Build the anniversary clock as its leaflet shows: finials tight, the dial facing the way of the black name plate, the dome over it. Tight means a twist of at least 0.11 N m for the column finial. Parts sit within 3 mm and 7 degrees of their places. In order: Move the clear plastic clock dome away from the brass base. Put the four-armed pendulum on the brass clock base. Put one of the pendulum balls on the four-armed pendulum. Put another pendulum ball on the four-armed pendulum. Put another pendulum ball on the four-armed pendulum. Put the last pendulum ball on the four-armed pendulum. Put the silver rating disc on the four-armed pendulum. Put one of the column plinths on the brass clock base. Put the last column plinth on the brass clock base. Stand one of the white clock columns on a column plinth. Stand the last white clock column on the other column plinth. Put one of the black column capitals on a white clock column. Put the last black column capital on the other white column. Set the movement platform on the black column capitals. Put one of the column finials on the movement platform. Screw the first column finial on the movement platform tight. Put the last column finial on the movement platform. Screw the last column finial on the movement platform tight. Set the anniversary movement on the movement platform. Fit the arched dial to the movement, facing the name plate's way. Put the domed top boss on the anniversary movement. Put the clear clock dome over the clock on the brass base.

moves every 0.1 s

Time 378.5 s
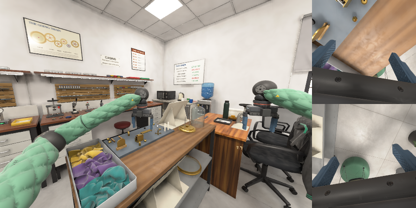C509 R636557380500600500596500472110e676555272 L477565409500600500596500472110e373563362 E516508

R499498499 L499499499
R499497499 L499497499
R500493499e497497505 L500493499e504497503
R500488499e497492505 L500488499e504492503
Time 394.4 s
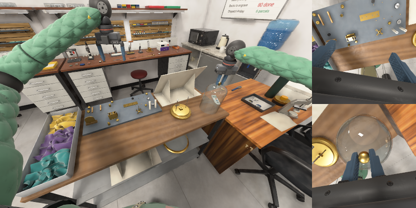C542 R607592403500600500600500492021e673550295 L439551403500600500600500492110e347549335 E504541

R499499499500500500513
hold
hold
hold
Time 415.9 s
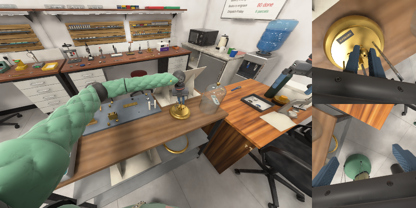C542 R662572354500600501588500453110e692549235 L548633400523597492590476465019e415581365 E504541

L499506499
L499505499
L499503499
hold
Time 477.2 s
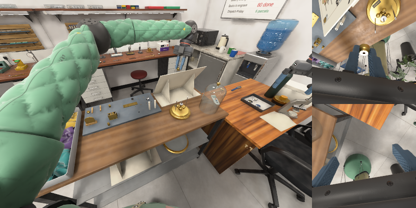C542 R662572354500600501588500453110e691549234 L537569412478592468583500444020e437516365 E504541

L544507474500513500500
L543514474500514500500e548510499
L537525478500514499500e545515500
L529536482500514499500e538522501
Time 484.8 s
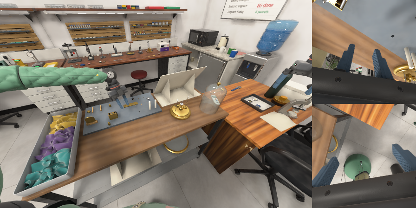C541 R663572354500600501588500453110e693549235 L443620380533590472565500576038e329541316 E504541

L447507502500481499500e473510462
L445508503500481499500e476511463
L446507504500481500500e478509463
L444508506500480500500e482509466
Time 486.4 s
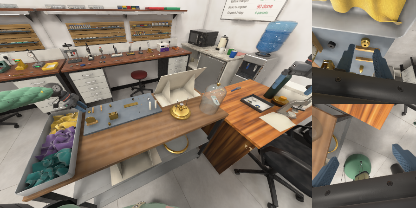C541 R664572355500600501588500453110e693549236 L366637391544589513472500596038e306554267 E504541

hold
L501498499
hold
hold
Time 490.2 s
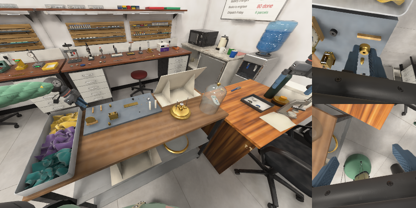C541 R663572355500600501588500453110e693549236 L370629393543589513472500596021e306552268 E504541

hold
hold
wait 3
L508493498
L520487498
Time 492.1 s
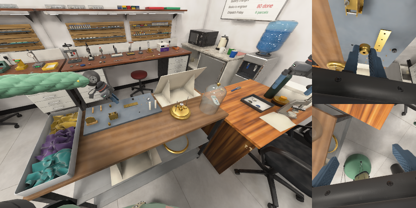C541 R663572355500600501588500453110e693549235 L434617391543589512472500596021e319541300 E504541

L554490498
L553491498
L553492497e532488543
L553491497e532487541
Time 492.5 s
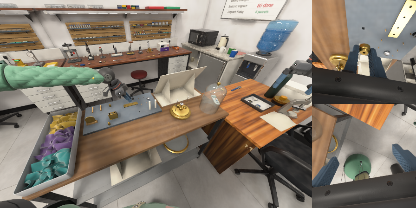C541 R663572355500600501588500453110e693549235 L457614390543590512472500596021e329537316 E504541

L553490498e537487542
L554492498e537488540
L552491498e539489538
L554491498e541491538
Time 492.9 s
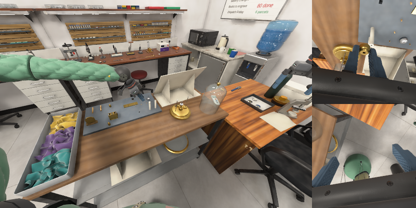C541 R663572354500600501588500453110e693549235 L480611389543589512472500596021e344531331 E504541

L553491498e544492537
L552491498e544491534
L554490497e549492534
L554491497e550493532
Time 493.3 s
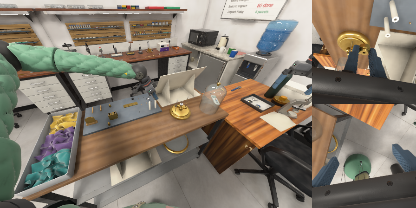C541 R663572354500600501588500453110e692549235 L503608388543589512472500596021e362526344 E504541

L553492498e549494529
L553492498501500499500e551495527
L550494498e549496524
L546497497
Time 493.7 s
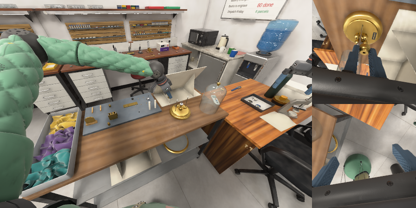C541 R663572354500600501588500453110e692549235 L522605388543589513472500596021e381522355 E504541

L531504498
L513510499
L502507499
hold
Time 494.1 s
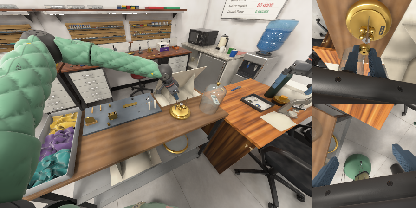C541 R662572354500600501588500453110e692549235 L533608387543589513472500596021e389524358 E504541

hold
hold
hold
hold
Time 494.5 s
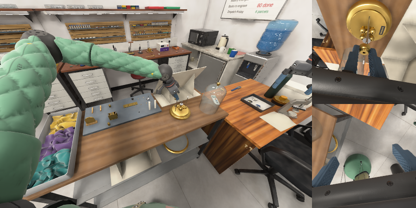C541 R662572354500600501588500453110e692549235 L534608387544589513472500596021e390524358 E504541

hold
hold
hold
hold
hold
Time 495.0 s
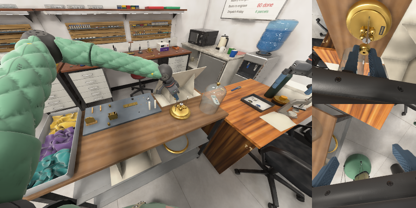C541 R662572354500600501588500453110e692549235 L534608387544589513472500596021e389524358 E504541

L498498500
hold
hold
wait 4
L504500502
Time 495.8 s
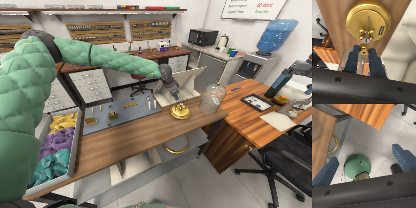C541 R662572354500600501588500453110e692549235 L533608387543589513472500596021e389524358 E504541

L509502505
L508504504
L504504502
L501503500
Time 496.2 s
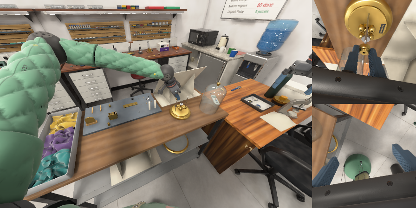C541 R662572354500600501588500453110e692549235 L536610389543589513472500596021e392525360 E504541

L499502499
L498502499
L499505499
L499513499
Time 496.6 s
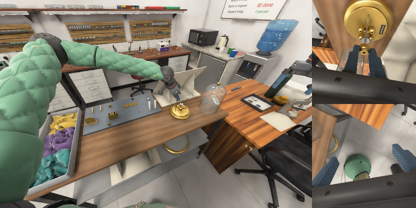C541 R662572354500600501588500453110e692549235 L537612389544589513472500596021e393527360 E504541

L499522499e510514506
L499529499e509516506
L499530499
L498532499
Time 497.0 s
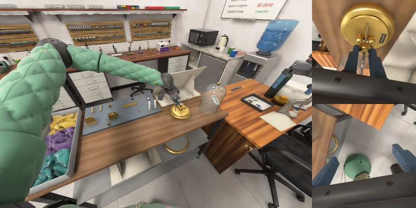C541 R662572354500600501588500453110e692549235 L537623389543589513472500596021e395532362 E504541

L499530499
L499530499
L499529499e512520506
L499522499
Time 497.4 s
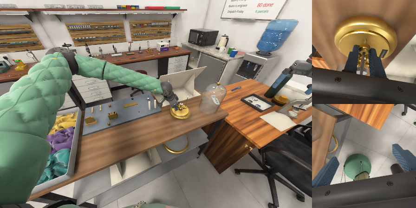C541 R662572354500600501588500453110e692549235 L537637389543589513472500596021e397540363 E504541

L499512499
L498505499
hold
hold
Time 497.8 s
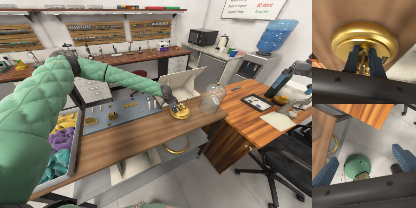C541 R662572354500600501588500453110e692549235 L537641390544589513472500596021e397542364 E504541

hold
L499500499500500500515
L499500499500500500511
hold
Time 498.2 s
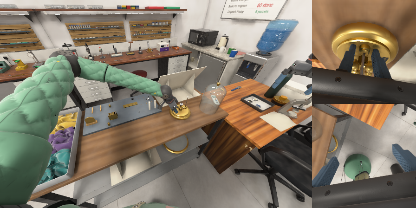C541 R662572354500600501588500453110e692549235 L536641389544589513472500596032e397542364 E504541

L499498499
L499497499
L495490497
L490480496
L483465494e485481493
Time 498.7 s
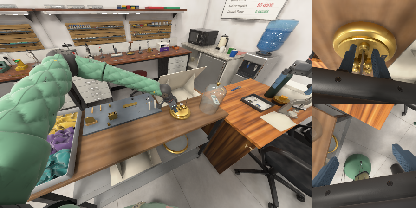C542 R662572354500600501588500453110e692549234 L535637389544589513472500596032e394540363 E504541

L478456492
L474450492499501502500
L472451493498502505500
L469452497498504507500e483472487
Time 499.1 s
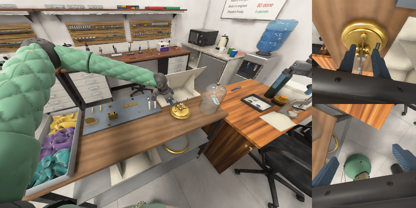C541 R662572354500600501588500453110e692549235 L525618386541590512473500596032e384528357 E504541

L466457503497505509500
L461468514497507512500
L458481523496509515500
L460498530496509517500
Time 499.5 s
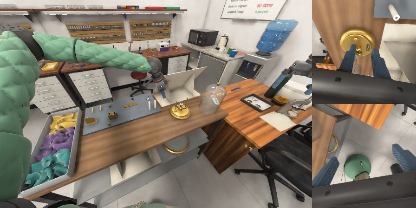C541 R663572354500600501588500453110e692549235 L510605392527596505482500598032e378520352 E504541

L464513532497509517500e519499509
L471530526498509517500
L480538517499508515500
L488535508500506511500
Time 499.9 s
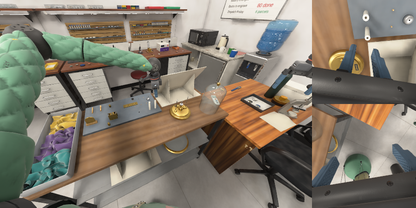C541 R663572354500600501588500453110e692549235 L498615402505600500495500600032e384520355 E504541

L494524503500503506500
L497511500
hold
hold
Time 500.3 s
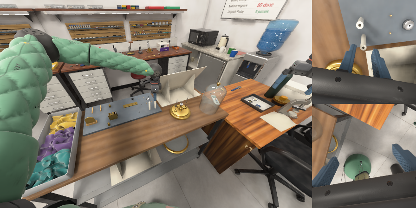C542 R662572354500600501588500453110e692549234 L497622403500600500497500600032e386523357 E504541

hold
hold
hold
L500500499
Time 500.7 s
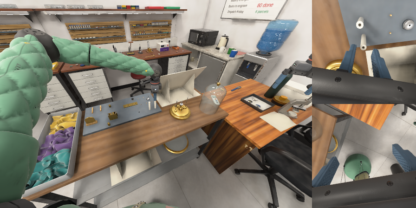C541 R663572354500600501588500453110e692549234 L497622404500600500497500600032e387523357 E504541

hold
hold
hold
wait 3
L499505499500500500497
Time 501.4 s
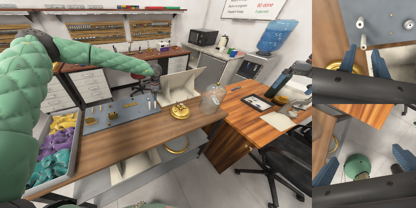C541 R662572354500600501588500453110e692549234 L497622404500600500497500600032e387523357 E504541

L499511499
L499517499500500500507e509511506
L499518499e509511506
L499514499e507510505
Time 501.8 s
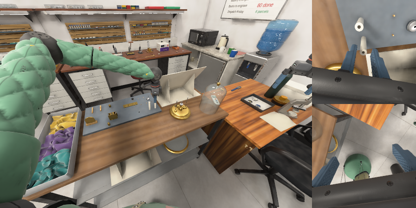C541 R662572354500600501588500453110e692549235 L497629404500600500497500600029e388526358 E504541

L499509499
hold
L499500498
L499498499501500500479
